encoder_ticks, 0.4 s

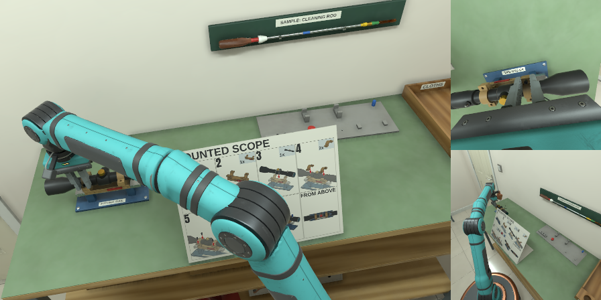R joints -51 23 69 0 92 50, 574 629 965, -5 -5 -100, -1 100 -5, 18. Base. Camera -147 281 1757, 70 -6 -72, -15 -99 -7
1471,2310,2836,2050,3091,2622,18,0,0,2048

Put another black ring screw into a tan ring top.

1470,2309,2818,2050,3109,2623,18,0,0,2048
